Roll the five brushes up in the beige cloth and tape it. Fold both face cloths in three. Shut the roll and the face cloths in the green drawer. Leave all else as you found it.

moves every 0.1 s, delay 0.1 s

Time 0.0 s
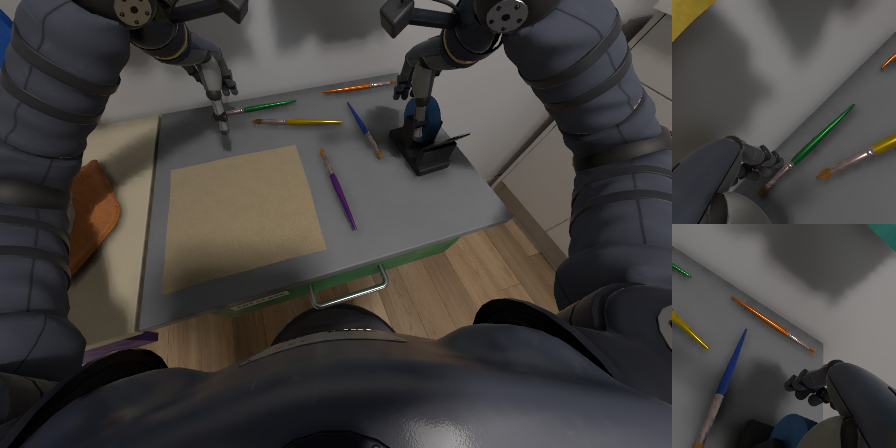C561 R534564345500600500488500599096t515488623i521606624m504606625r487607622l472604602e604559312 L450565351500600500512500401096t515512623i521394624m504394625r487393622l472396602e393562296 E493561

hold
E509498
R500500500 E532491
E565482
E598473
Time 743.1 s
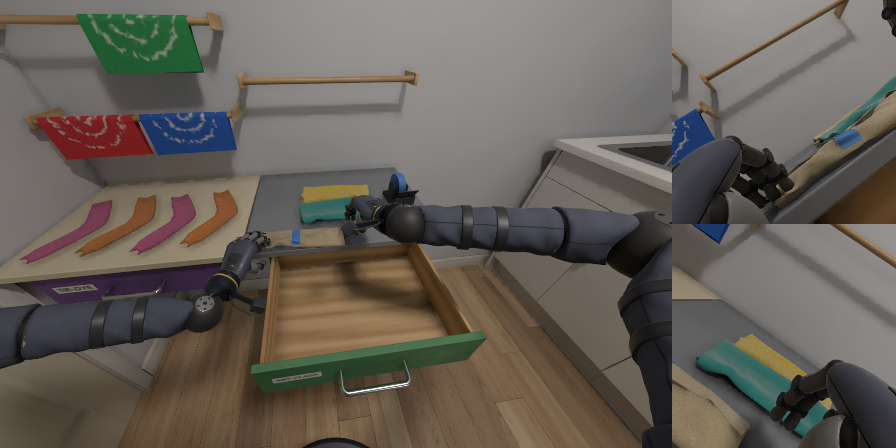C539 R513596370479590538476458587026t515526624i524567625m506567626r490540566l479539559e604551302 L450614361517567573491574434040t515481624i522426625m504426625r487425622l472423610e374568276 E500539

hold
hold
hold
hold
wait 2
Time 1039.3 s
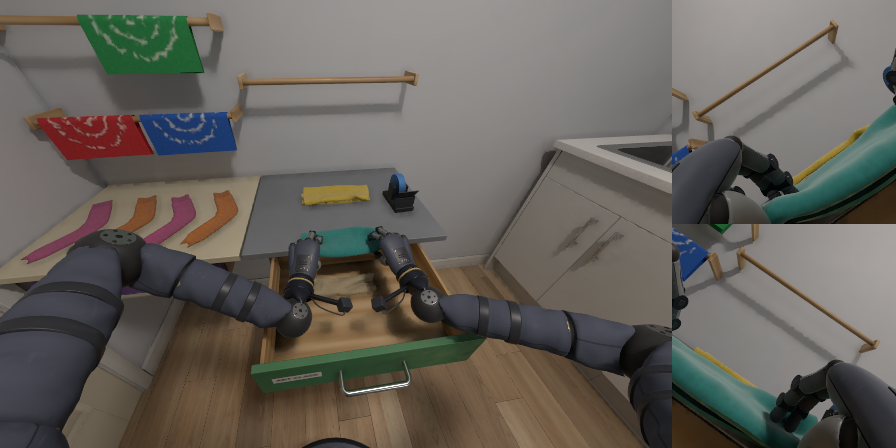C539 R528612366474557578483418554021t515529625i524565625m506565626r490540566l479539560e616587281 L487612362507557582498582443016t515468624i524437625m507436625r490460564l478461557e413565311 E500539

R500498501t500506500i500495500m500494500 L500498500t501485495i499509497m499508496r500500497l501499498
R500498501t500505500i500495500m500494500 L500498499t501488496m499507497l501499498
R500498501t500505500i500495500m500494499 L500498499m500506498r500500497l501499498
R500498502t500506500i500494500m500493499 Ll500500498
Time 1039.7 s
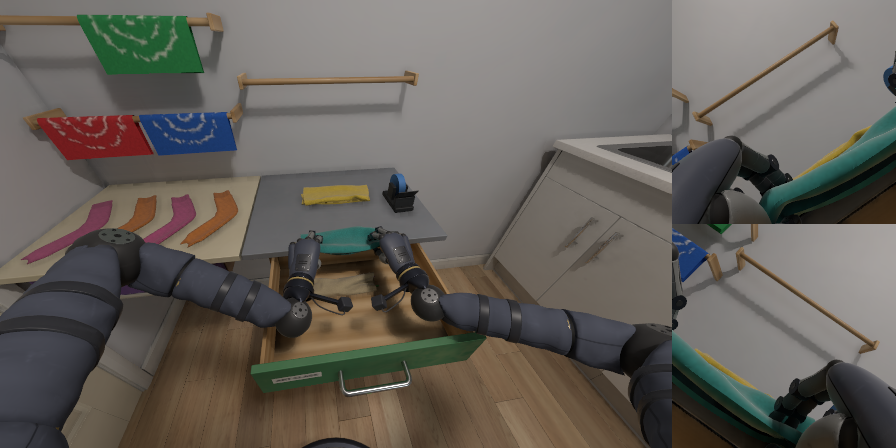C539 R528611367474557578483418555011t515535625i524561626m507561626r490540566l479539560e616586281 L487611362507557582498582443006t516461622i524440624m506440624r490459561l479460555e413565311 E500539

R500498502t500506500i500494500m499492499 L500498500t501491497r500499497l500500498
Rt500507499i499493499m499492499 Li499507498m500506498r500499497l500500498
Rt500506499i499491499m499496498 L499499500l500499498
R500500501t500504499i499491499 Lt501491497r500499498l500499498
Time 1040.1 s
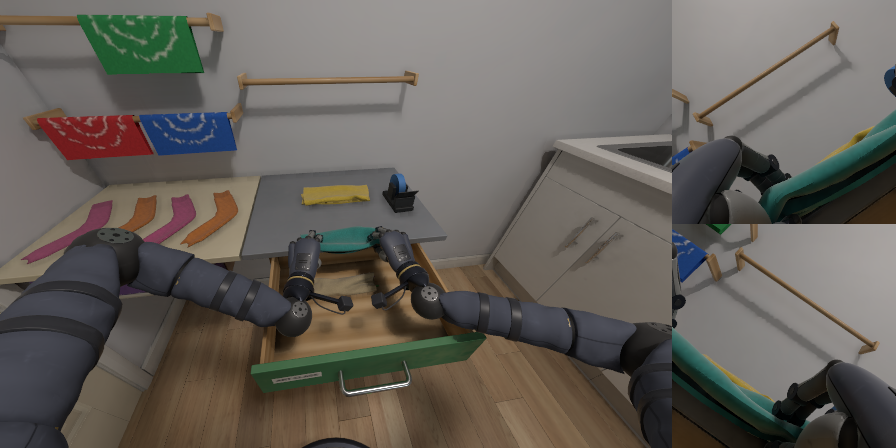C539 R528610367474557578483418554007t515536626i525558627m506558628r490540566l479539560e616586282 L487610362507557582498582443005t516461622i524440625m507441624r490458557l478459552e412564311 E500539

Rt500511497i498493498m500492497 L500500500t501490497
Rt501518494i497491496m500489496r500500498l500500498 Li498508498r499499499
Rt502525491i497489495m499486494r500500497l501500497
Ri498489495r500500497 Lm499507498
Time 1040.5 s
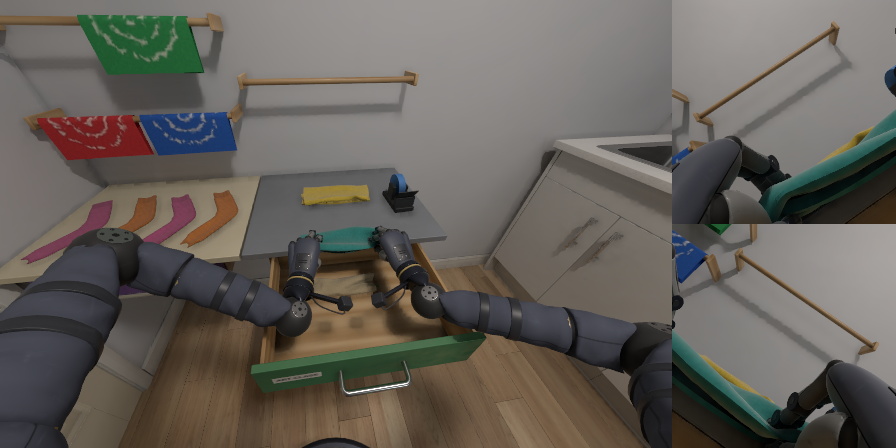C539 R528610367474557578483418554005t515536626i524554627m507557627r490540565l479539559e616586282 L487610362507557582498582443005t516461622i524440625m507441624r490458556l478459551e412564311 E500539

Rt502525491i498490495m499487494r500500497l501501497 Lt501489496m499507497
Rr500500497 Li499509497
Rr500500497l500500498
Rr500500497l500500498
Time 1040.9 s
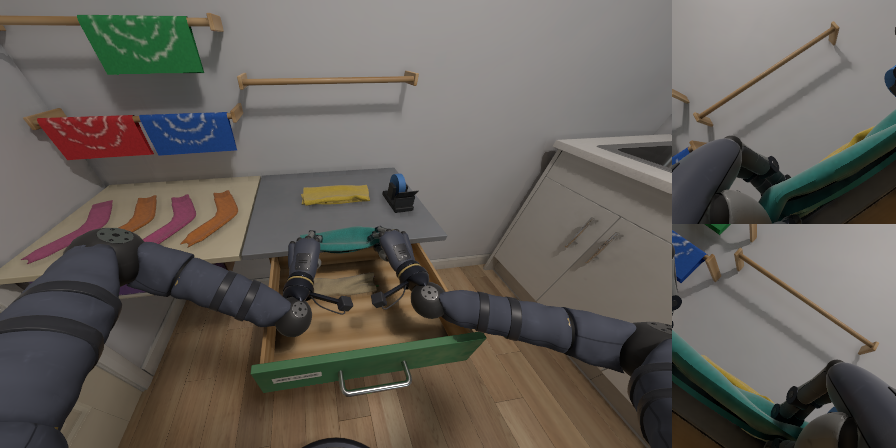C539 R528610367474557578483418554004t516538626i525556627m508557627r490540561l479540555e616586282 L487610362507557582498582443005t516461622i524441625m506441625r489457556l478459551e412564311 E500539

Rl500500498
Rr500501498l500501498
R500500500r500501498l500501498 L500499500
R500499499499500500500 L500498500499500500500e501495501
R500496499498499500500r500501499l500501499 L499495499498500500500
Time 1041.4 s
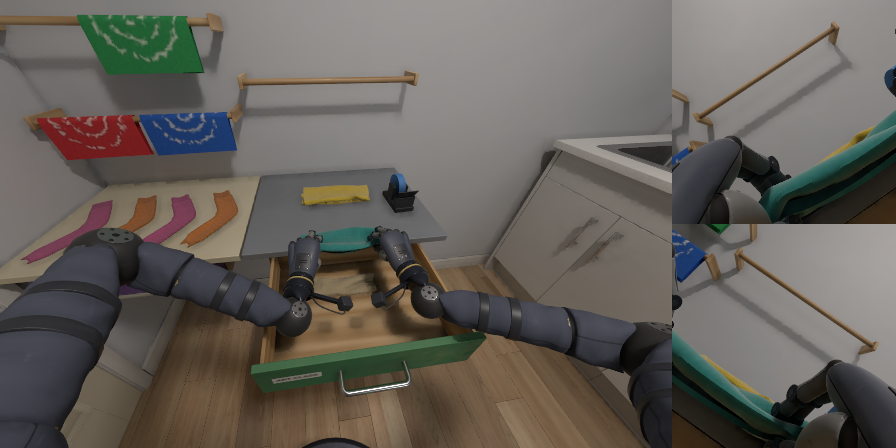C539 R528610367474557578483418555004t516538626i525556626m508557627r490540557l478541552e616586282 L487610362507557582498582443005t516461622i524441625m506441625r489457556l478459551e413564311 E500539

R500493499498499499500l500501499 L500492499498501500500
R500490499497499499500r499501499 L500490499497500500500
R500488499496500500500r499501499 L500489498496500500500
R501486498495500499500r499502499 L500487498495500500500
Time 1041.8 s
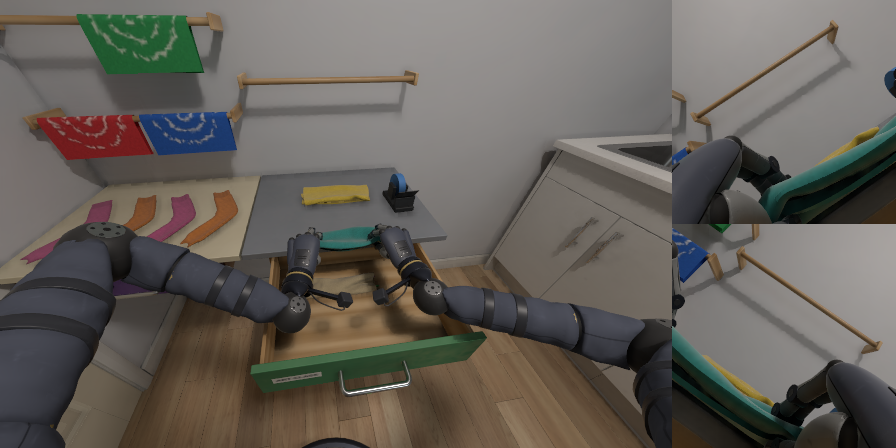C539 R528607367473561575482421558004t516538626i525556626m508557627r490541556l478542551e618582282 L487606362507561579497579439005t516461622i524441625m506442624r489457556l478459551e411560310 E500539

R501486497495500498500 L500486497494500500500e496484499
R500485497494499498500 L500485496493500500500
R501484497493500498500 L500484496493500501500
R501484495493500498500e504478504 L500484495493500501500
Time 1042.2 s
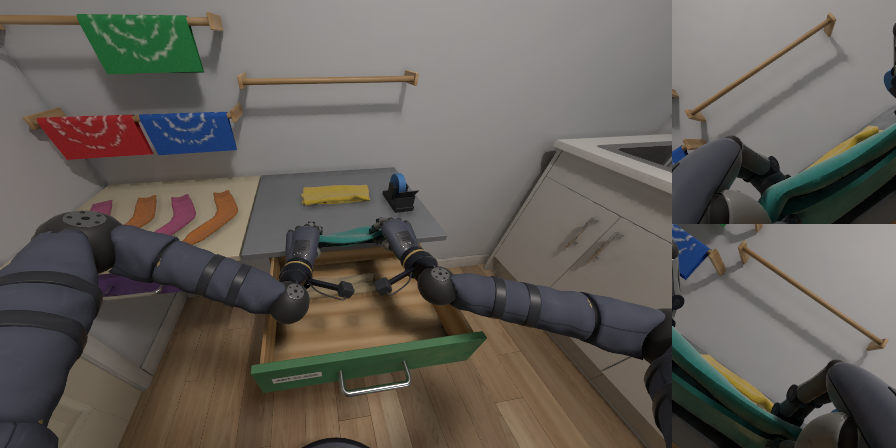C539 R528601365474567569480426564004t516538626i525556626m508557627r490543556l478542551e619576283 L487600360507568573497573432005t516461622i524441625m506442624r489457556l478459551e408554309 E500539

R501485493493500497500 L500485494493500500500
R502488491494500497500 L501488491494500500500
R502491488495500498500 L501491488495500500500
R502494486495500499500 L502494486495500500500
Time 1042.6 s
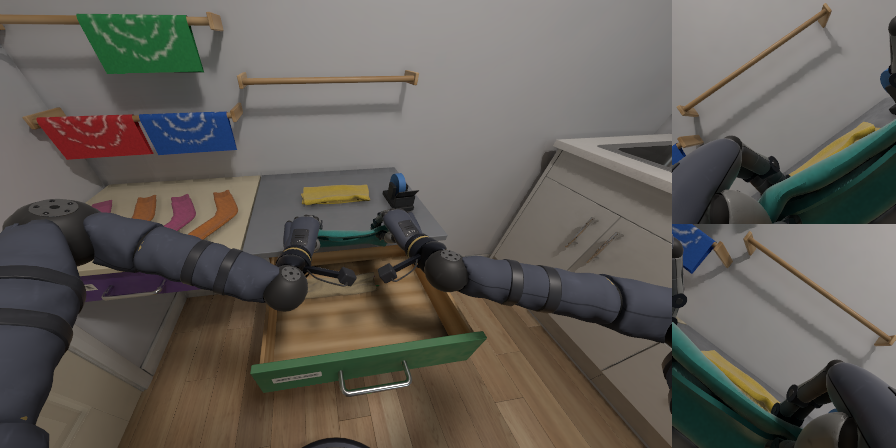C539 R529595362477575563477433571004t516538626i525556626m508557627r490543556l478542551e621568284 L488595356507575566497567425005t516461623i524441625m506442624r489457556l478459551e407549308 E500539

R503495484495500499500 L502496484495500500500e501492500
R502496483496500499500 L502496483496500501500
R502497483496500499500 L502497483496500501500
R502500484496500498500 L502500484496500500500
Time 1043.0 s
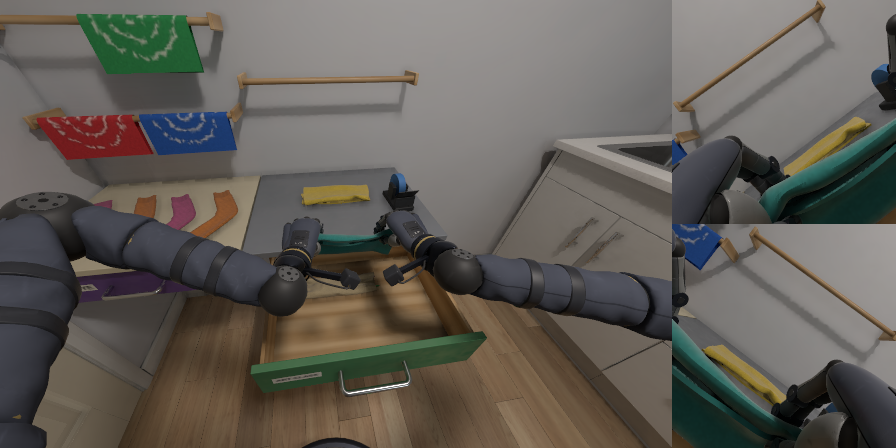C539 R530594354478579558476438575004t516537626i525556626m508557627r490543556l478542551e623565281 L489593349507579561496561421005t516462623i524441625m506442624r489457556l478459551e408547309 E500539

R502503485496500498500 L502503485496500500500
R502507486496500499500 L502507485496500500500
R503510487497500499500 L502509486496500500500e505503502
R502511487497500499500e503500496 L502511487496500500500e505501503
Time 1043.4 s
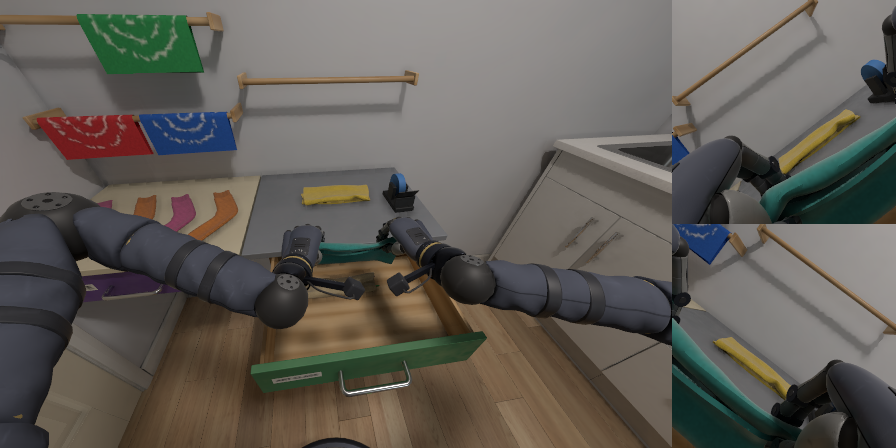C539 R531595348480582553475443579004t516537626i525555626m508557627r490543556l478542551e625565279 L490595343507582556496557418005t516462623i524441625m506442624r489457556l478459551e409548309 E500539

R502511487496500499500 L502511487496500501500e506504503
R502511488496500499500 L501512487496500501500e505507503
R501513488496500498500 L501513488496500500500e505509502
R501513490497500498500 L501513491496500500500e502506502
